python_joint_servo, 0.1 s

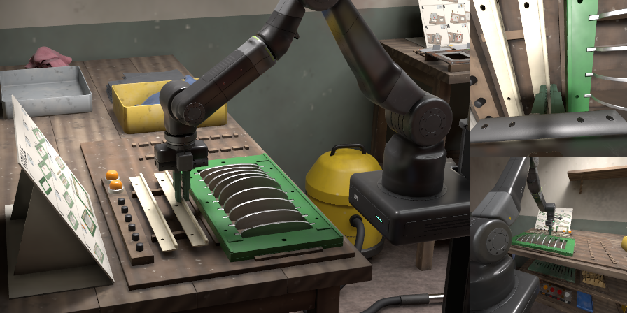R joints -5 48 75 0 56 94, 627 -19 906, 0 0 -100, -100 -1 0, 6. Torso joints 469. Base. Camera 968 1551 1625, -26 -89 -36, -96 28 0
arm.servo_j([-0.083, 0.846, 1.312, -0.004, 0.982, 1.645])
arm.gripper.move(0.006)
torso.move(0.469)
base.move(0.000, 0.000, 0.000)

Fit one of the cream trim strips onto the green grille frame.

arm.servo_j([-0.083, 0.816, 1.319, -0.003, 1.004, 1.644])
arm.gripper.move(0.000)
